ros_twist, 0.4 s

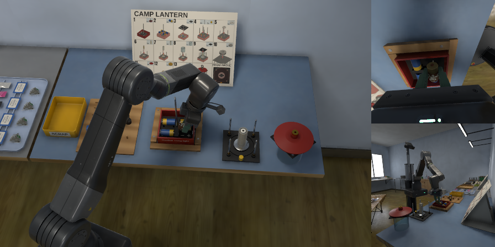R 634 -107 845, -10 29 -95, -94 -33 0, 25. Camera -192 -496 2067, 55 26 -80, 39 -92 -3

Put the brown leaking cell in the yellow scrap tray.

twist: {linear: {x: -0.001, y: 0.003, z: 0.225}, angular: {x: 0.00, y: 0.00, z: 0.00}}
gripper: {position: 0.019}
